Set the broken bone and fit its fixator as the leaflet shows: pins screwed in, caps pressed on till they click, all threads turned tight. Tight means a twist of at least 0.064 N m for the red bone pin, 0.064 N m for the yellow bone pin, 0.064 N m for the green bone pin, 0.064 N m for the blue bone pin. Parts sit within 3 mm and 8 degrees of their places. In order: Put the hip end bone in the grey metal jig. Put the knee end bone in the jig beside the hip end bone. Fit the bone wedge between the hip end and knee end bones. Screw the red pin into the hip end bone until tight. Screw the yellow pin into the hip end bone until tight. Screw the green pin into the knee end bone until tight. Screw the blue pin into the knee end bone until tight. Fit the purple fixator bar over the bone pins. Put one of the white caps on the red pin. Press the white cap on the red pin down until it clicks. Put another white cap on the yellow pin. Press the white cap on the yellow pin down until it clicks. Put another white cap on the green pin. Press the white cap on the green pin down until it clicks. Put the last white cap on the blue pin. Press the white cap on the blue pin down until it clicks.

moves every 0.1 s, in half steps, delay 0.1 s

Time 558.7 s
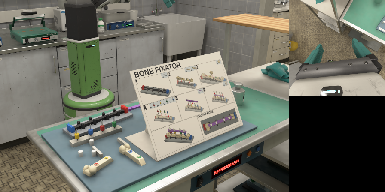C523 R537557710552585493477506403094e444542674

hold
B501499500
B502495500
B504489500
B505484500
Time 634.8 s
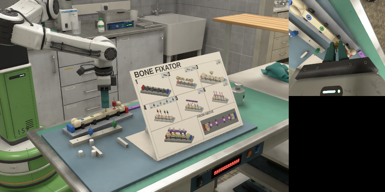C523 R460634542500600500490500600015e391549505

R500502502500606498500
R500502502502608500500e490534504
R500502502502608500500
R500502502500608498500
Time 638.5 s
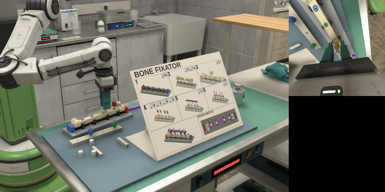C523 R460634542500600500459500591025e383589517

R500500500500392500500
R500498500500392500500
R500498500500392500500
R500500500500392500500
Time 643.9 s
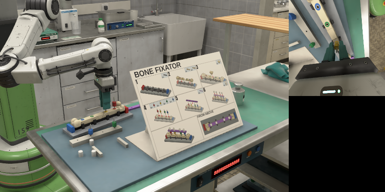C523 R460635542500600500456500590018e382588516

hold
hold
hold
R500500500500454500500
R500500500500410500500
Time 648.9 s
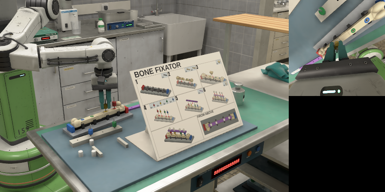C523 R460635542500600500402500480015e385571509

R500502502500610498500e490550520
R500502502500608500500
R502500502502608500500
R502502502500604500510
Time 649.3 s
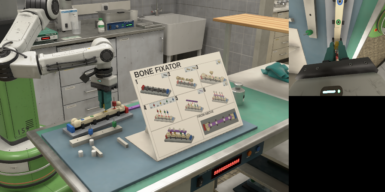C523 R460635542500600500418500557015e383581513

R502502502500574500509
R500500502500540498500
R500500502500516498500
hold
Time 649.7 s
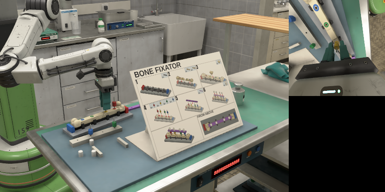C523 R460635542500600500461500592025e383587516

hold
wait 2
R500500500500456500500
R500500500500414500500
R500498500500396502500
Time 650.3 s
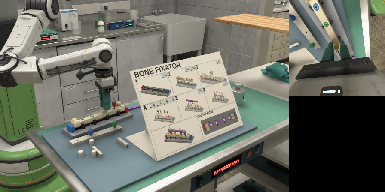C523 R460635542500600500451500587024e382586516

R500498500500394502500
R500500500500394500500e504462484
R500500500500394500500
R500500502500394500500
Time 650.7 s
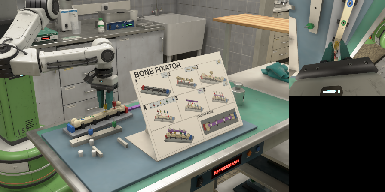C523 R460635542500600500404500528024e384576511

R500498500500394500500
R500498500500394500500
R500498500500394500500e508468492
R500500500500394502500
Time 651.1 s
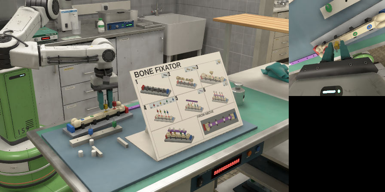C523 R461635542500600500412500452024e385567508

R500500500500394502500
R500500500500394500500
R500498500500394500500
R500498500500394500500
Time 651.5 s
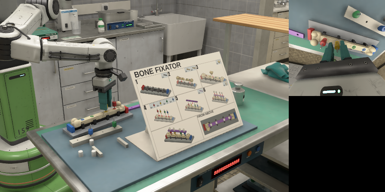C523 R461635542500600500471500404024e388560506

R500500502500394500500e506476496
R498500500500396500500
R500500500500396500500
R500498500500394502500
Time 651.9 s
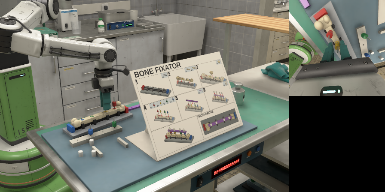C523 R460635542500600500546500411024e390554505

R500498500500394502500
R500498500500394500500e508482500
R500500500500400500476
R500500500500428500500
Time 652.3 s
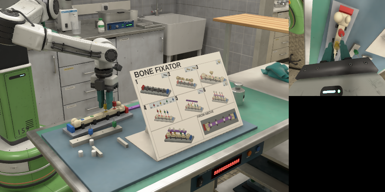C523 R461635542500600500595500470024e392548505

R500500500500460500500
R498500502500484500500
hold
R500500500
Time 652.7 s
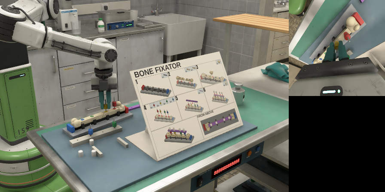C523 R460635542500600500600500505015e393546505

hold
hold
hold
R500500500500542500500
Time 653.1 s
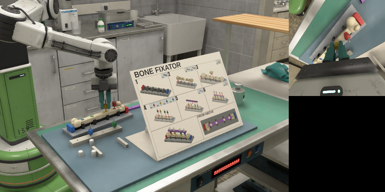C523 R460635542500600500600500505015e393546505

R500500500500584500500
R500500500500602500500
R500500500500602500500
R500500500500602498500
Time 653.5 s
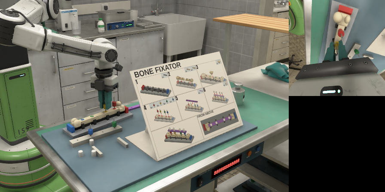C523 R460635542500600500586500450015e392549505

R500500500500602498500e482532502
R500500502500604498500
R500500502502604498500
R500500500502602498500
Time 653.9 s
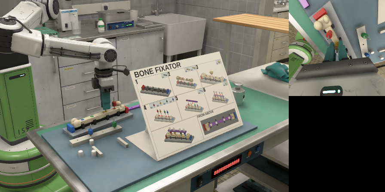C523 R460635542500600500528500404015e390555506

R500500500502602500500
R500500502500604500500
R500500502500604500500e490538508
R500500502500602498500
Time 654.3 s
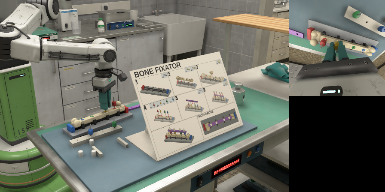C523 R460635542500600500454500411015e387561507

R500500502500602498500
R500500502500602500500
R500500502502602500500
R500500502502604498500
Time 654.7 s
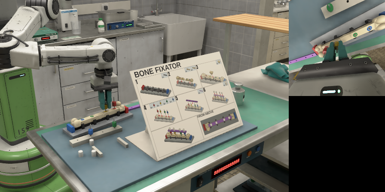C523 R460635542500600500406500466015e385568508

R500500502500604498500
R500500502500602500500
R502500502502600500500e494548518
R502502502502594500500
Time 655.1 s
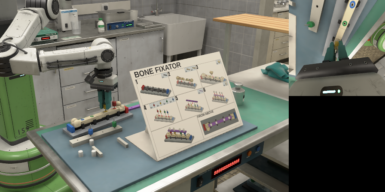C523 R460635542500600500408500540015e384576511

R502502502500584498500
R502502500500568498500
R500500502500552500500
R502500502500536500500
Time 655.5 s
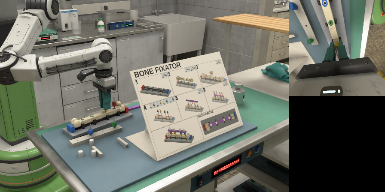C523 R460635542500600500444500583015e382584515

R502500500500522500500
R500500500500512500500
R500500500500508500500
hold
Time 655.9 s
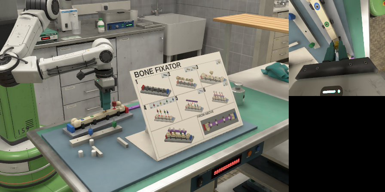C523 R460635542500600500457500590015e383587516

hold
R500500500500500500512
hold
hold
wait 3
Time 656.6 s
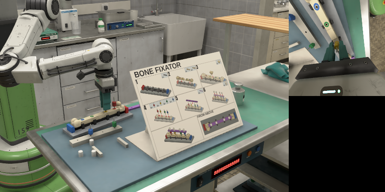C523 R460635542500600500458500591023e383587516

R500494500500500498505
R500464502
R500434500500494500500
R498428498500468502500
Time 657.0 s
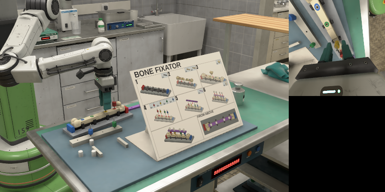C523 R461633542501600500458500591032e383586515

R494440496500436502500e506422468
R488458494500412500500e492418472
R486476490502400500500
R492494484502396500500
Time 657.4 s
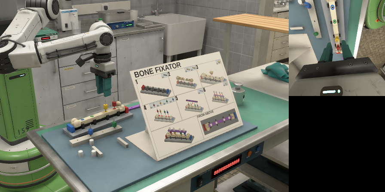C523 R459620541500600500425500566032e384572509

R498506478500394500500
R504512478500394500500
R508512480502394498500
R510512482502394496500
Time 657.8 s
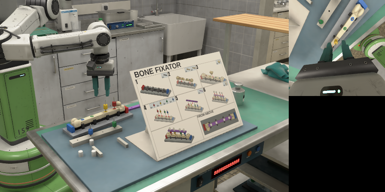C523 R459620537500600501400500495032e381564508

R510512480502394496500e498488498
R512514482500392496500e500492498
R514514482500392494500e506494500
R516514480502394494500e502492498
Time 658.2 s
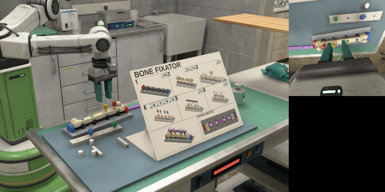C523 R461623533501600503433503426032e381561507

R520516476502398494500e508494498
R528526466502420496500e518502498
R534534456502446498500e528514500
R534532458500472498500
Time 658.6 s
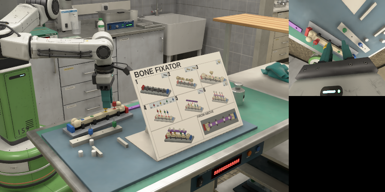C523 R465627527503600506497506400032e383560507

R526524468
R514512482
hold
hold
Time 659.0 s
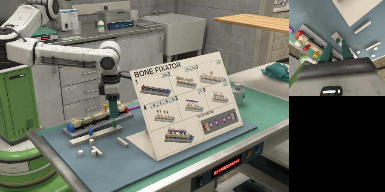C523 R471633520503600506510506401032e388563507

hold
R498522500500500502500
R498544498500500506500
R500550498
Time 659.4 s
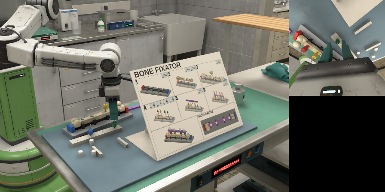C523 R470636520502600506509506401032e388564507

R500540500
R498524500
hold
hold
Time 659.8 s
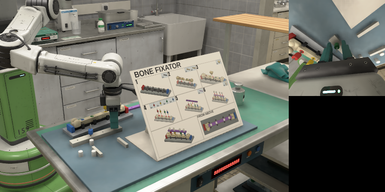C523 R471643520500600506509506401032e390568508

R500498500500500500468
hold
hold
hold
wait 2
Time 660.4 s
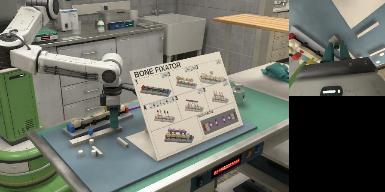C523 R471643520500600506509506401019e390568508

hold
hold
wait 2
R500474500
R498448502498494500500
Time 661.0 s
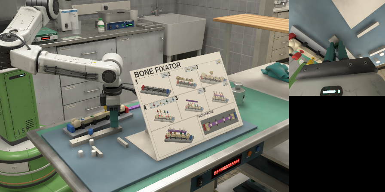C523 R471643520500600506509506401015e390568508

R488442506498468498500
R478452512500438498500
R474466514500414498500
R474480514498400496500e476478498
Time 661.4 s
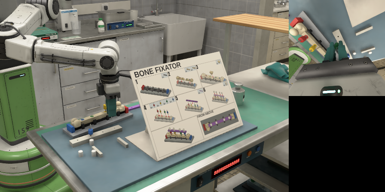C523 R468631521500600505540505408015e388560506

R474490512498394496500e476488500
R474492512500392496500
R474494512500392498500
R476496512498392498500
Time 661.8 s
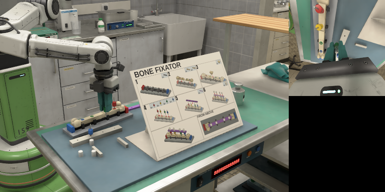C523 R462629524500600504593501463015e383556506

R478496514498392498500
R476496512498394498500
R474498512500394498500
R474498512500392498500e478484502
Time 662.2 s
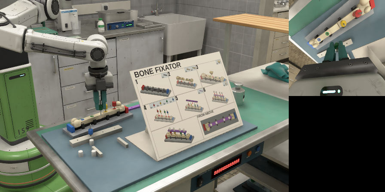C523 R457629527500600502592499539015e380551506

R472498514498392500500e480486502
R472498514498394500500
R470500516498402500500
R470500514498418500500
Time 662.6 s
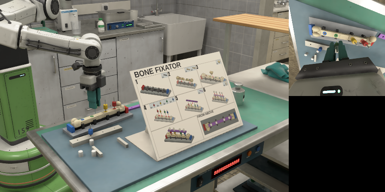C523 R451628530500600501537499593015e376548507

R482500510500450500500
R494500504500482500500
R498500500
hold
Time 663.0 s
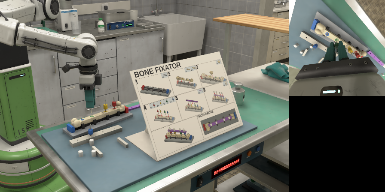C523 R448629531500600500508500600015e373545507

R500500500
R502508500
R502516500
R502516500
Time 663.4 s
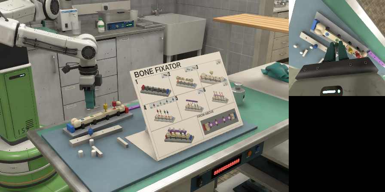C523 R448630531500600500508500600015e373545507

R500510500
R500508500
R500508500
R500508500
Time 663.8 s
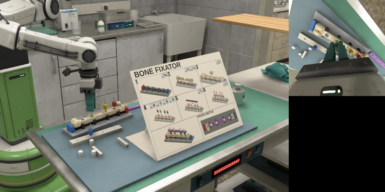C523 R448632531500600500508500600015e374547507

R500508502
hold
hold
R500502500500542500500e496516502
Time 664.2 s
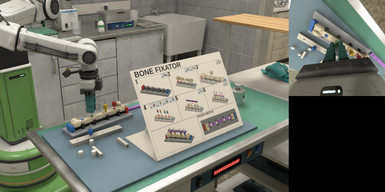C523 R448633531500600500508500600015e374548507

R500502500500586500500
R500502500500606500500
R500502500500608498500e488532506
R500502500500608498500
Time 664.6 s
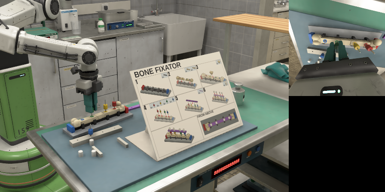C523 R448633531500600500562500578015e373551508

R500502500500610500500
R500502500500610500500e492536508
R500502500500608500500
R498502500500608500500
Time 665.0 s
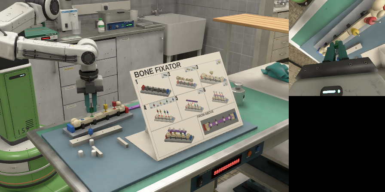C523 R448633531500600500599500511015e370558509

R498502500500608500500e492536510
R498502500498608500500
R498502500500608500500
R498502500500610500500e492544514
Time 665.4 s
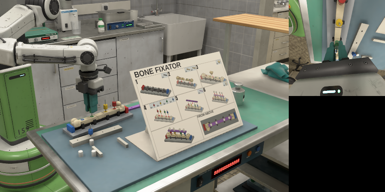C523 R448634531500600500578500437015e369565511

R498502500500610500500
R498502500500608500500
R498502500500608500500
R498502500500608500500e498546518
